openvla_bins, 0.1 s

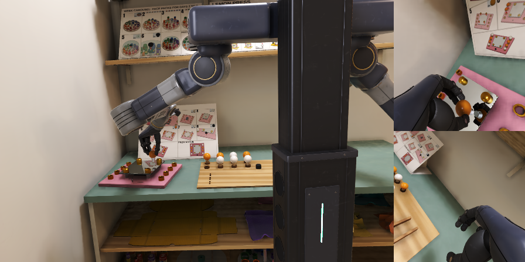R 542 -85 1271, 1 94 33, -34 -31 89, 50, tips 15 14 124, 24 79 126, 6 79 125, -10 41 66, -22 39 60. L -197 94 1364, 6 98 20, 81 7 -59, 26, tips 15 -26 124, 23 -68 125, 6 -67 125, -10 -42 56, -22 -42 51. Base. Camera 460, -6 -98 -20

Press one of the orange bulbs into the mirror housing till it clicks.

128 128 128 128 128 128 133 128 128 128 128 128 128 128 128 128 128 128 128 128 128 128 110 130 127 127 123 127 30 128 128 128 128 128 128 128 128 128 128 128 128 128 128 128 128 128 128
